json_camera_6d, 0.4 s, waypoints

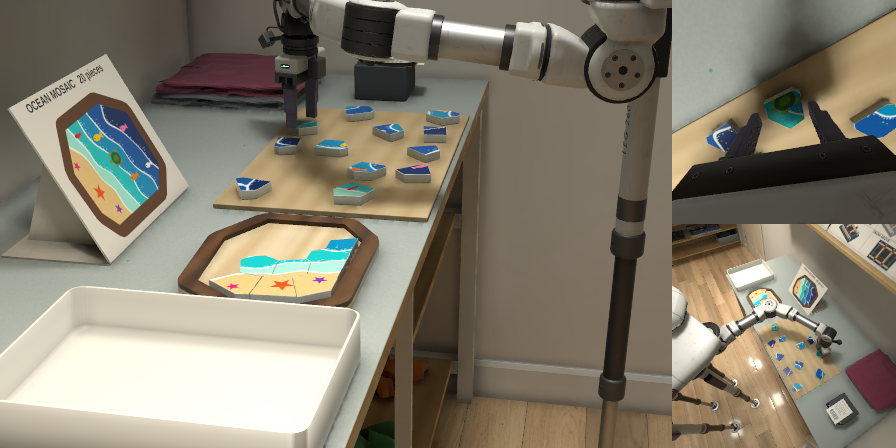R -64 -202 2087, 1 93 37, 46 -33 82, 66. Base. Camera 626, -2 -93 -37
{"arm": {"position": [-0.064, -0.202, 2.087], "rotation": [-0.887, -0.162, 0.433, 0.462, -0.332, 0.823], "gripper": 0.066}, "base": [0.000, 0.000, 0.000]}

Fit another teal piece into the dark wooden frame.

{"arm": {"position": [-0.063, -0.194, 2.090], "rotation": [-0.887, -0.160, 0.433, 0.462, -0.340, 0.819], "gripper": 0.066}, "base": [0.000, 0.000, 0.000]}
